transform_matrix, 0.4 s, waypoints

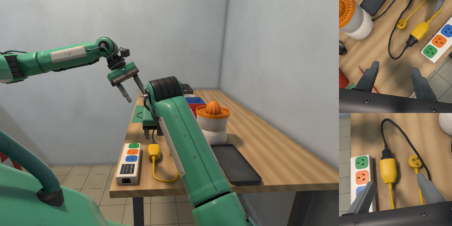R 534 109 114, 35 48 -81, 80 -60 -1, 76. L 573 310 201, 29 -47 -83, -93 7 -37, 58. Camera 161 -339 388, 64 70 -32, 74 -67 2
right matrix: 0.488 0.800 0.350 0.534 0.642 -0.600 0.477 0.109 0.592 -0.008 -0.806 0.114; gripper: 0.076
left matrix: -0.232 -0.927 0.293 0.573 -0.878 0.070 -0.473 0.310 0.419 -0.367 -0.831 0.201; gripper: 0.058

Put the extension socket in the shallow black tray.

right matrix: 0.514 0.783 0.349 0.528 0.651 -0.622 0.436 0.143 0.559 0.002 -0.829 0.089
left matrix: -0.322 -0.911 0.259 0.578 -0.884 0.191 -0.426 0.297 0.339 -0.366 -0.867 0.191
